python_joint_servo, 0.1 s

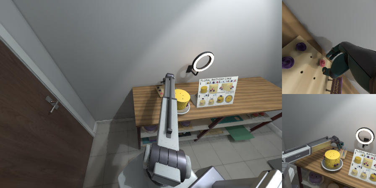R joints 43 85 253 5 -46 -32, 679 -566 909, -8 -24 -97, 95 -31 0, 36, tips 15 22 122, 24 73 123, 6 73 123, -9 31 78, -18 32 70. Torso joints 673. Base. Camera 25 131 1655, 62 -33 -71, -47 -88 0
arm.servo_j([0.747, 1.481, 0.253, 0.088, -0.797, -0.555])
arm.gripper.move(0.036)
arm.move_thumb(0.015, 0.022, 0.122)
arm.move_index(0.024, 0.073, 0.123)
arm.move_middle(0.006, 0.073, 0.123)
arm.move_ring(-0.009, 0.031, 0.078)
arm.move_little(-0.018, 0.032, 0.070)
torso.move(0.673)
base.move(0.000, 0.000, 0.000)

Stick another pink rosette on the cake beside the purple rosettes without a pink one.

arm.servo_j([0.746, 1.476, 0.254, 0.088, -0.793, -0.555])
arm.gripper.move(0.034)
arm.move_thumb(0.015, 0.024, 0.122)
arm.move_index(0.024, 0.070, 0.123)
arm.move_middle(0.006, 0.071, 0.123)
arm.move_ring(-0.009, 0.031, 0.077)
